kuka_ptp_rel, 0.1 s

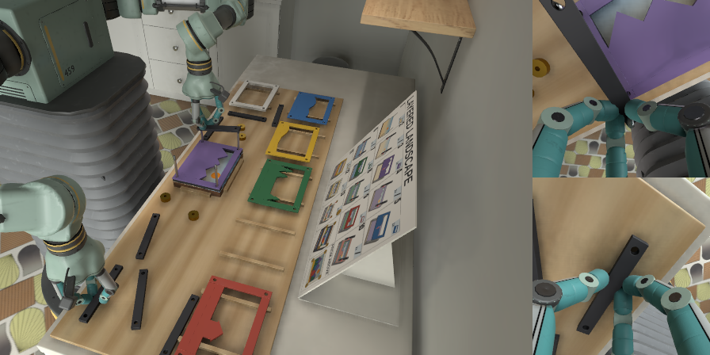R joints 93 80 -108 116 -123 92 9, 366 -435 846, 0 0 -100, -100 -1 0, 11, tips 0 -22 147, 8 6 148, -7 6 149. L joints 88 26 -88 122 -127 109 -29, 388 62 917, 2 -3 -100, 0 -100 3, 5, tips 0 13 142, 8 -7 143, -2 -8 145. Torso joints 332. Base. Camera 770 -736 1499, -19 73 -66, 96 28 3

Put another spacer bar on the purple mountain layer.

R: PTP_REL {A1 0.01, A2 0.03, A3 0.00, A4 0.06, A5 -0.03, A6 0.01, A7 0.03}
R: GRIP(0.3)
R: SET_thumb({thumb_x 0.0, thumb_y 2.5, thumb_z -0.7})
R: SET_index({index_x -2.9, index_y -1.7, index_z -1.8})
R: SET_middle({middle_x 3.4, middle_y -1.6, middle_z -1.7})
L: PTP_REL {A1 -1.13, A2 1.73, A3 1.77, A4 -0.52, A5 2.05, A6 -1.49, A7 -1.56}
L: GRIP(15.7)
